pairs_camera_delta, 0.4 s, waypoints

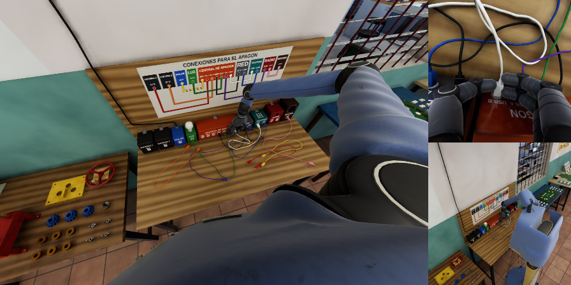R 165 -77 1095, -10 56 82, -89 32 -32, 8, tips 0 -17 159, 15 12 159, -15 14 161. Base. Head -20 54. Camera 884, 0 -58 -81

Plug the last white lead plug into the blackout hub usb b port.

position x=+0 y=+2 z=+0 rotation rx=-0.1 ry=+0.0 rz=-0.2 grip=+13 thumb thumb_x=+0 thumb_y=-4 thumb_z=+0 index index_x=+0 index_y=+8 index_z=+1 middle middle_x=+0 middle_y=+7 middle_z=-1 | base forward=+0 left=+0 turn_left=+0.0
